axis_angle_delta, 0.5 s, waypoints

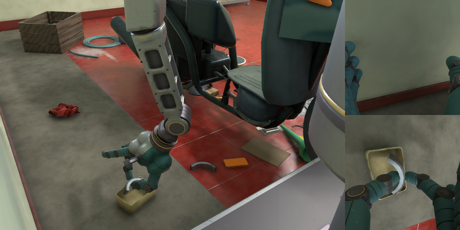R 205 -675 92, 27 -42 -87, 14 -88 46, 8, tips 0 -20 231, 37 136 228, 0 16 234, -37 125 232. L 459 182 384, 95 -26 -19, -26 -97 3, 202, tips 0 120 232, 37 -117 234, 0 -117 234, -37 -117 234. Camera 540 91 853, -47 -72 -51, -84 55 0

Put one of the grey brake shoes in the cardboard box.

right position: 0.0 0.1 -2.6; rotation: -0.56 0.57 -0.61 0.2; gripper: 0.0; thumb: 0.0 1.1 -0.5; index: 0.0 0.6 -0.4; middle: 0.0 -1.8 -0.7; ring: 0.0 0.0 0.0
left position: 0.0 0.0 0.0; rotation: -0.45 -0.89 0.07 0.1
